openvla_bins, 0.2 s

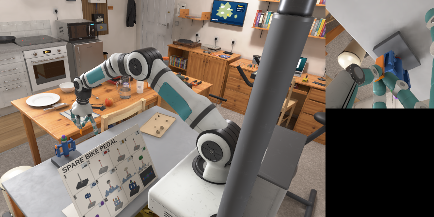R -424 86 1161, -24 80 54, -64 29 -71, 4, tips 0 -8 147, 89 -29 145, 7 9 147, -6 8 148, -89 -29 145. Base. Camera 1721, 7 -88 -47

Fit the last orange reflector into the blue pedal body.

109 131 116 128 128 131 0 128 128 128 128 128 128 128 128 128 128 128 128 128 128 128 128 128 128
